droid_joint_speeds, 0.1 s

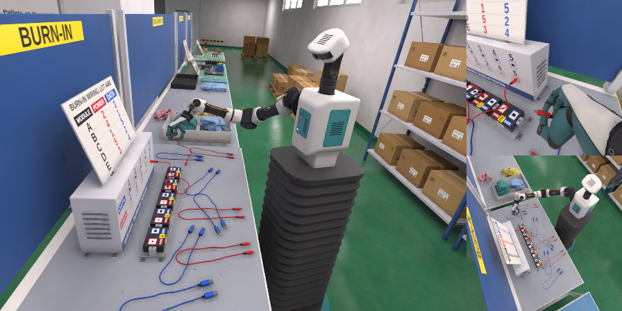R joints 25 51 77 80 -68 5, 535 -463 995, 7 56 -83, 99 -10 2, 0, tips 17 35 106, 19 56 109, 6 45 63, -10 43 56, -22 42 51. Torso joints 402. Base. Camera 712 934 1619, -31 -84 -44, -95 31 8

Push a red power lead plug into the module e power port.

[0.39, 0.12, 0.05, 0.43, -0.58, -0.39, 1.00, 0.000, 0.000, 0.000, 0.000, 0.000, 0.000, 0.000, 0.000, 0.000, 0.000, 0.000, 0.000, 0.000, 0.000, 0.000, 0.000, 0.000, 0.000, 0.00]
